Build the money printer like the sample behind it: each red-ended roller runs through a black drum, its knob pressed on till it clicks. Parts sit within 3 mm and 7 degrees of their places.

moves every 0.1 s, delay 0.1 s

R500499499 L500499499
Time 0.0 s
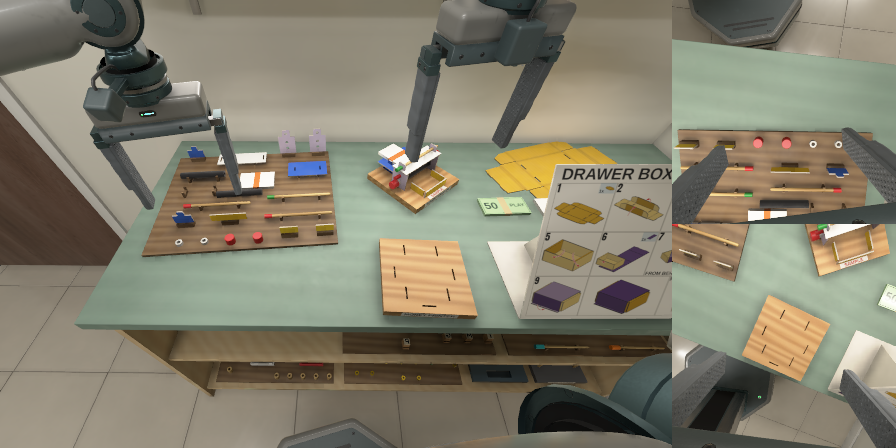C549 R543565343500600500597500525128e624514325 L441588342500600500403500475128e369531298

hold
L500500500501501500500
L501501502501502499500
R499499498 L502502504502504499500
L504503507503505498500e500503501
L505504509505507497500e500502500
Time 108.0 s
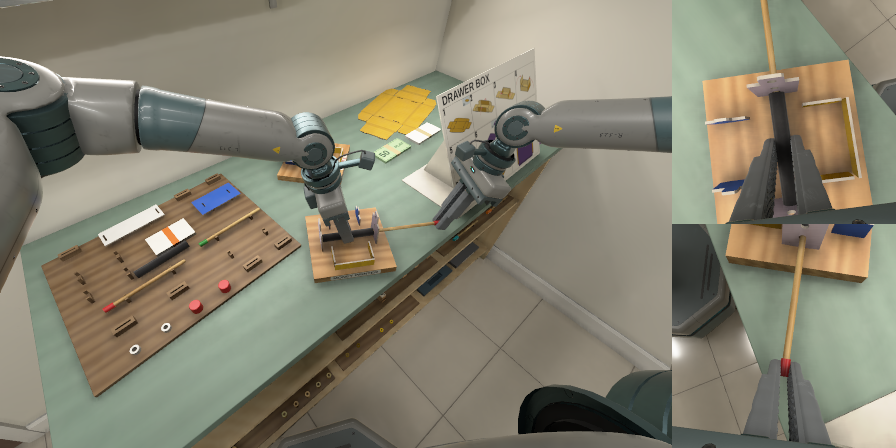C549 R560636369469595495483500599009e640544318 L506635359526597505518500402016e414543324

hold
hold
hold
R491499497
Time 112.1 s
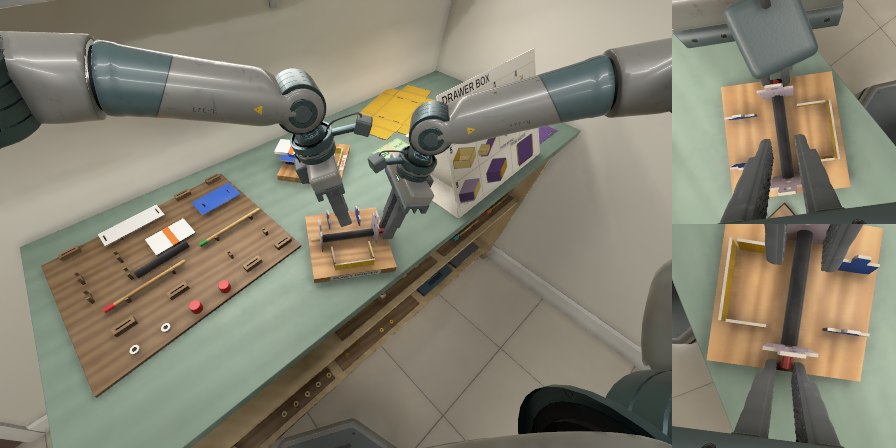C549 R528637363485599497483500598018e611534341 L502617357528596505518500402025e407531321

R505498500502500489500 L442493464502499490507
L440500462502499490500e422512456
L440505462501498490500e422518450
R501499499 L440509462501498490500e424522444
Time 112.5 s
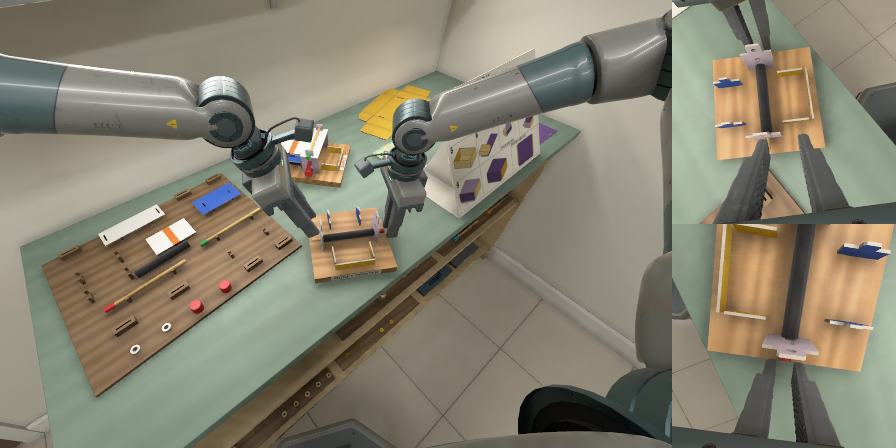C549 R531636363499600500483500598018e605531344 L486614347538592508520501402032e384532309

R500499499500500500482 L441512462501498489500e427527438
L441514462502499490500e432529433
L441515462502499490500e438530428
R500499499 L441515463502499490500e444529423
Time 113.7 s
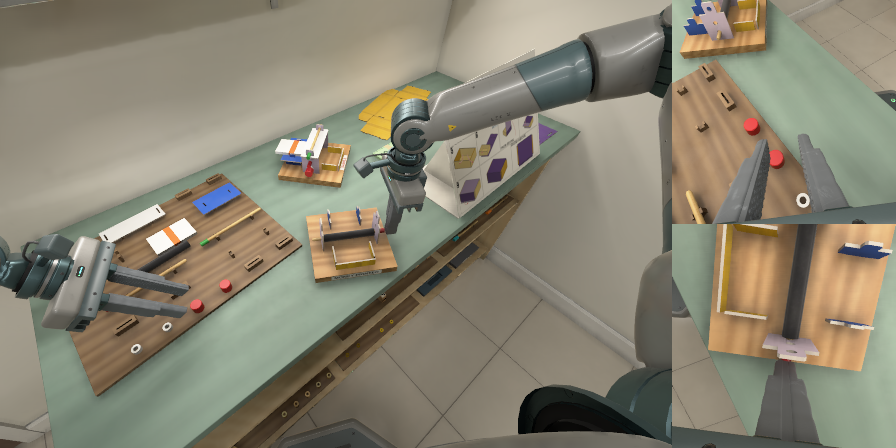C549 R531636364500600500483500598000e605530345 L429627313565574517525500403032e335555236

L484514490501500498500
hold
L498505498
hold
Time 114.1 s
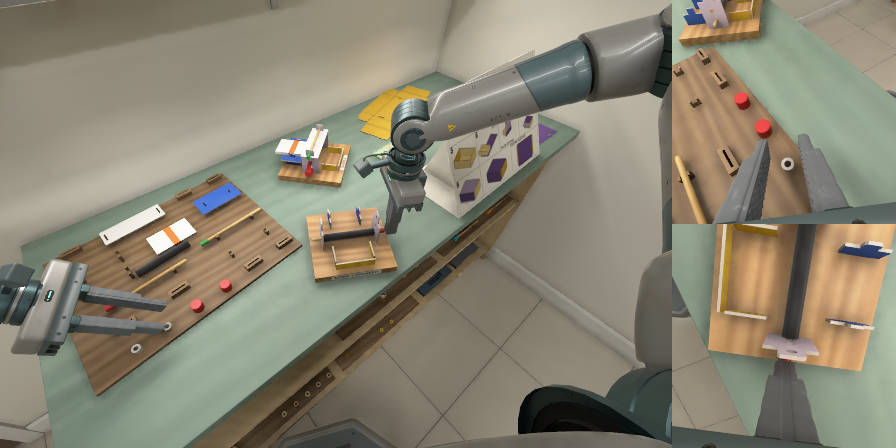C549 R531636364500600500483500598000e605530345 L422631308568570519526501403032e334557226

hold
hold
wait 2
L502499500
R501500499 L503499500
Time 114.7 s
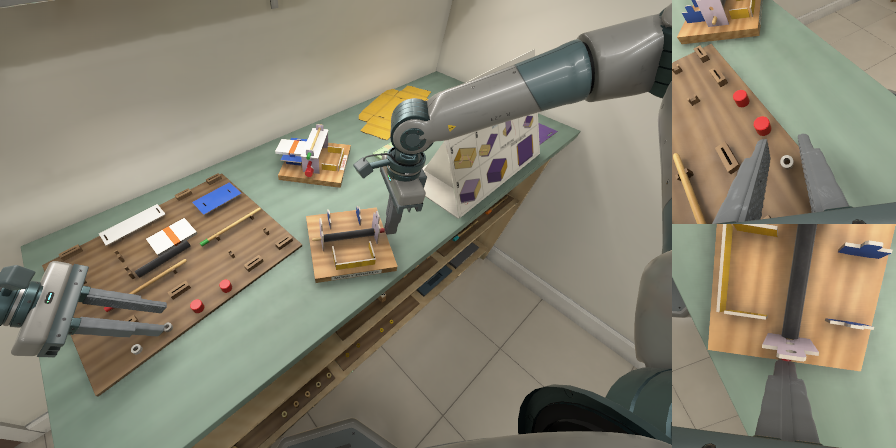C549 R531636364500600500483500598000e605530345 L421632308568571518526500403032e334557226

hold
hold
hold
L501507499
L501514499
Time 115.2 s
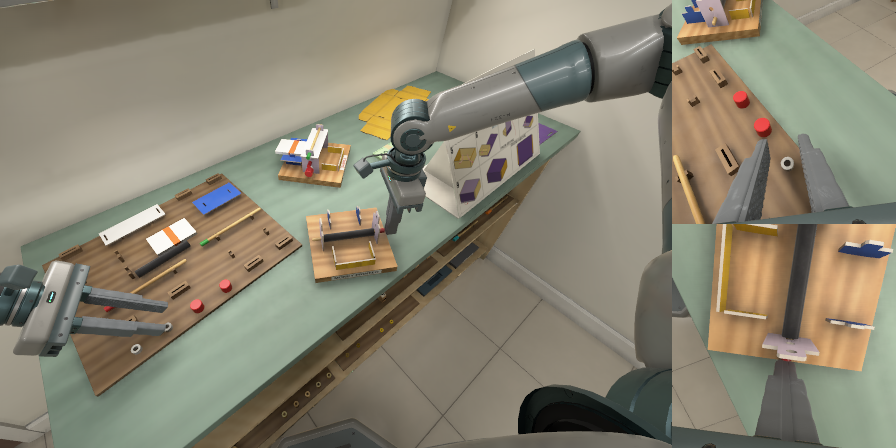C549 R531636364500600500483500598000e605530345 L422632308568571518526500403032e334557227

L501520500
L501521500
L501515500500500500500
R501499499
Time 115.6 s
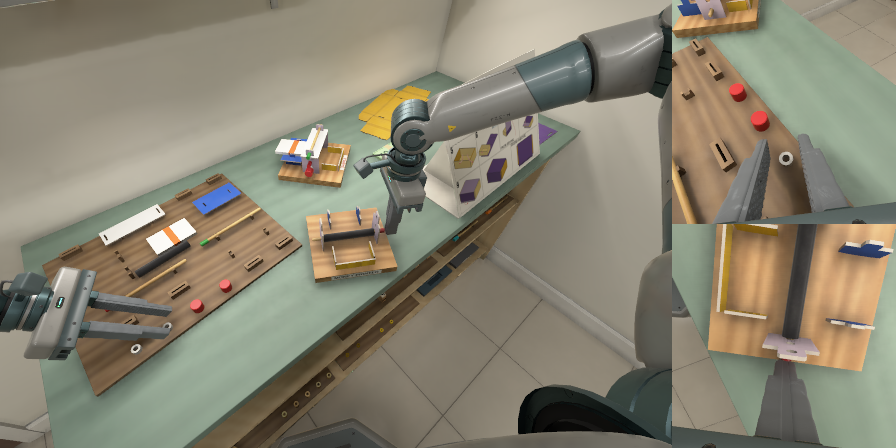C549 R531636364500600500483500598000e605530345 L422637308568571518526500403032e334559228

hold
L500500499500500500476
hold
hold
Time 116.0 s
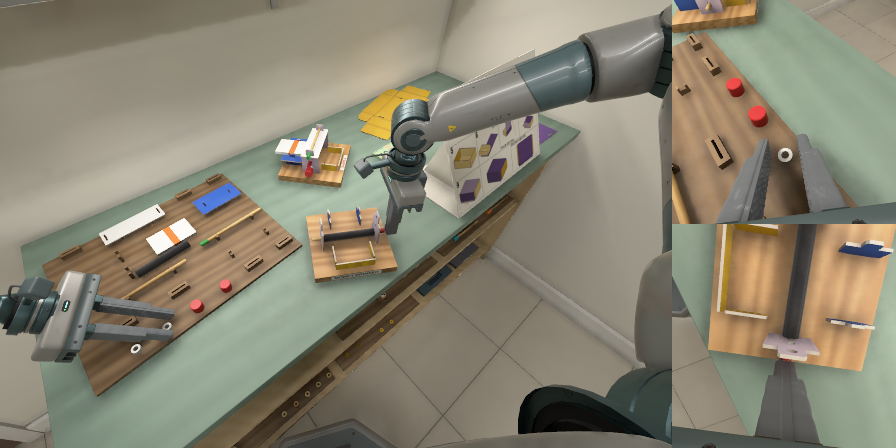C549 R531636364500600500483500598000e605530345 L422640308569570518526500403015e334560229

hold
L501499499500500500494
hold
hold
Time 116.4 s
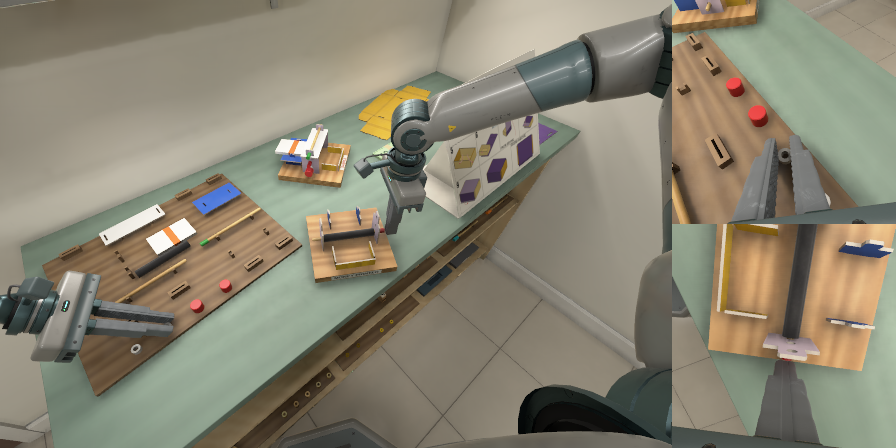C549 R531636364500600500483500598000e605530345 L422640308569570518526500403014e334560229

L501491499
L502483500499499500500
L506477504494494499500
L513476509488488498500e501490516
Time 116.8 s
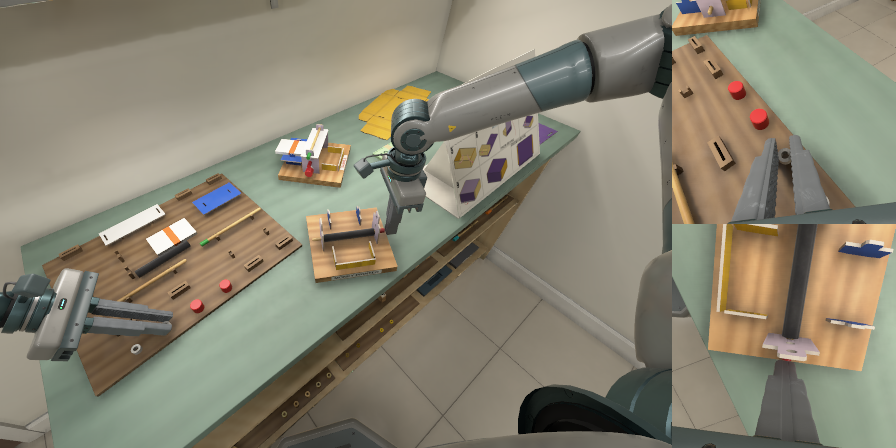C549 R531636364500600500483500598000e605530345 L422637308569570518526499403014e334559228

L521481515480480496500e502491527
L527487520474473494500e504491537
L530492522470469493500e507490545
L532494523469467493500e510490549
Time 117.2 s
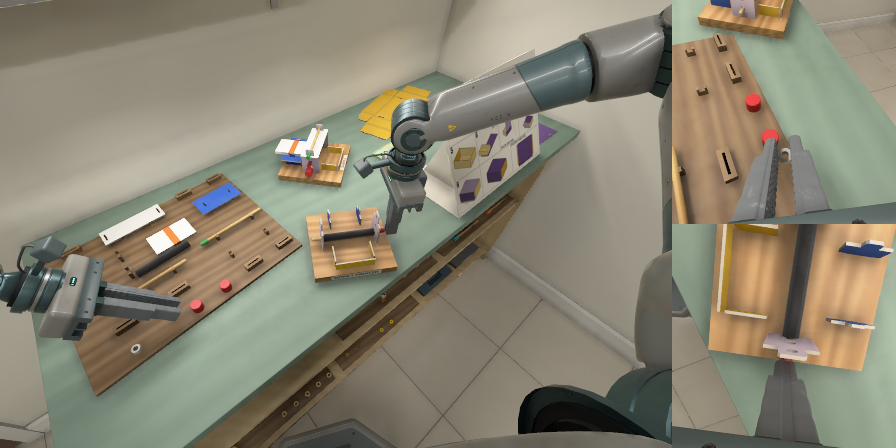C549 R531636364500600500483500598000e605530345 L428631313568571518546478414014e335556235

L532495523468467493500
L532495523468467493500
L532495524468466493500
L532495524468467494500
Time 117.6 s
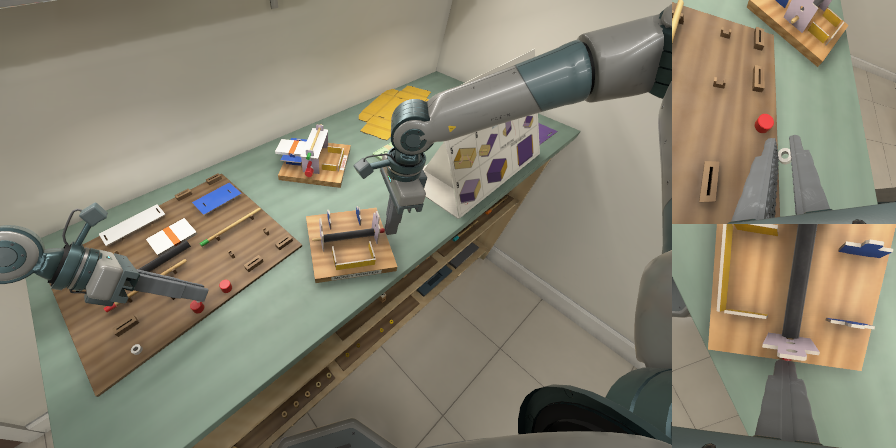C549 R531636364500600500483500598000e605530345 L438630321568572517568448448014e338553249

L532494524468467494500
L532494523468467493500e522480549
L532494523468466493500e524481547
L532495523467466493500e525478546
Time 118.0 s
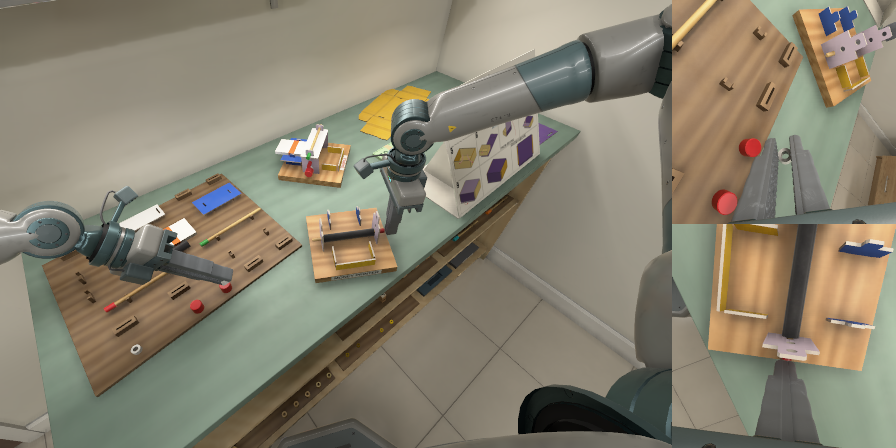C549 R531636363500600500483500598000e605530344 L448629329567573515574433496014e343548264

L532495523468466493500
L532494524468467493500
L532495523468467493500
L532495523468467494500
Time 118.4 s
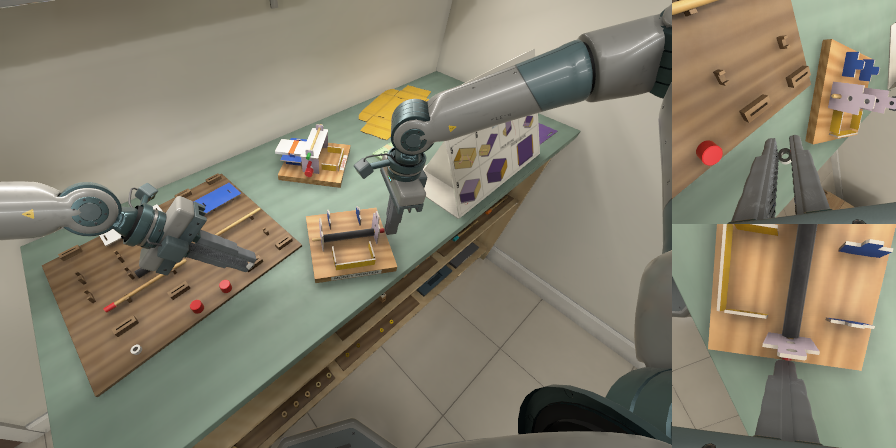C549 R531636363500600500483500598000e605530344 L458627337567573514560435546014e351541279

L532496523468467494500
L532497523468467494500
L532499523468467493500
L532500523468467493500
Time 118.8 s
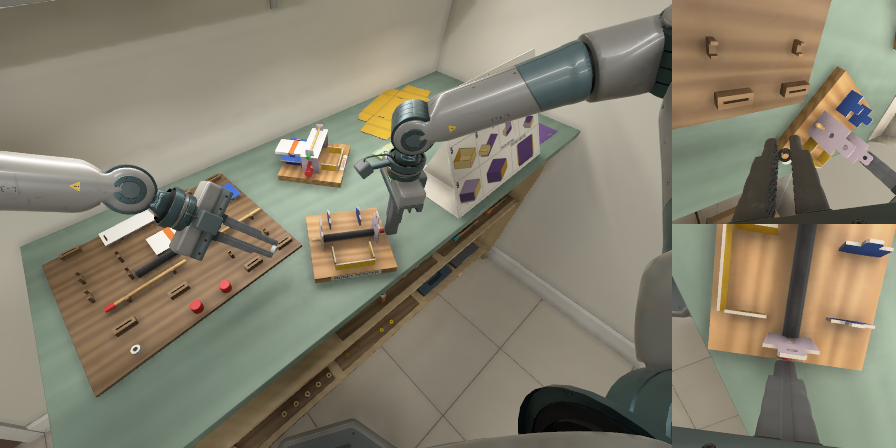C549 R531636363500600500483500598000e605530344 L468626344568572512532455583014e362535291

L531503523469467493500
L530507522470468494500
L525515518475474495500
L519521514481480496500
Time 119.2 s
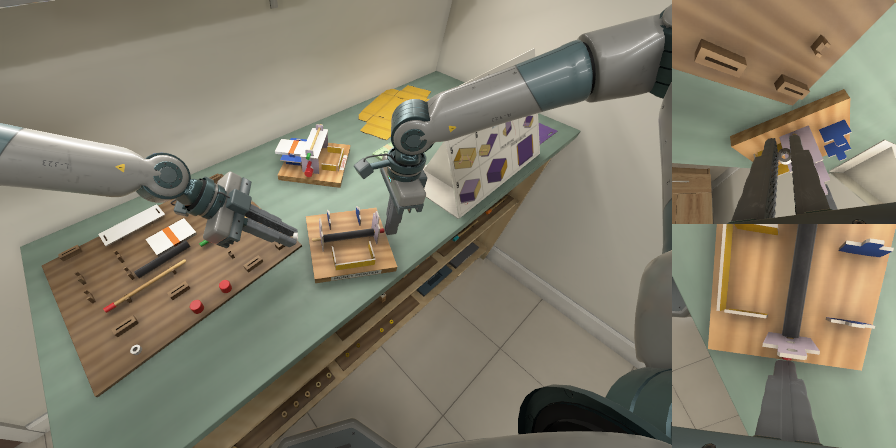C549 R531636363500600500483500598000e605530344 L478628352569571512497487599014e373532301

L511524508489488497500
L504523503
L501516500
hold
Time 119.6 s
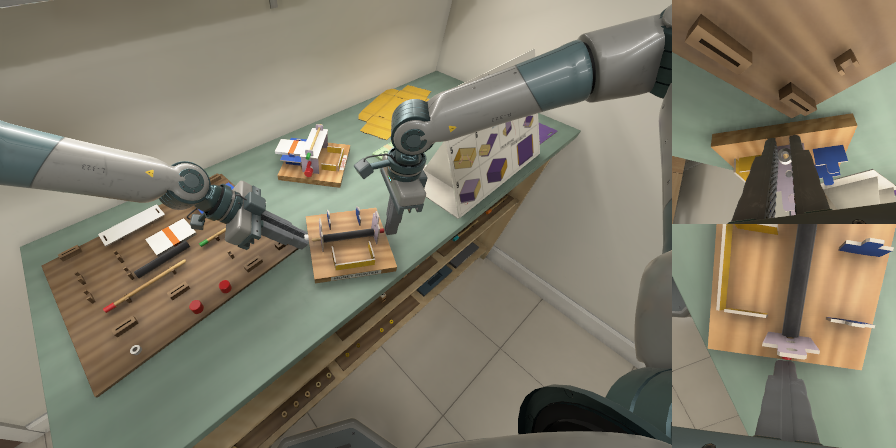C549 R531636363500600500483500598000e605530344 L482635355570571512483500599014e379536307

hold
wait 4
L499499498
hold
hold
